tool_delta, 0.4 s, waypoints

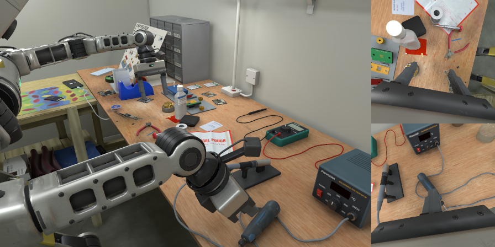R 115 377 378, 61 76 21, 33 0 -94, 0. L -124 368 964, 16 94 -30, -87 0 -48, 78. Base. Camera 460, -1 46 89, 100 2 0

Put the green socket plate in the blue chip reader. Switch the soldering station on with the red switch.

R500500502500500500500 L499499501500500500500 B580500499
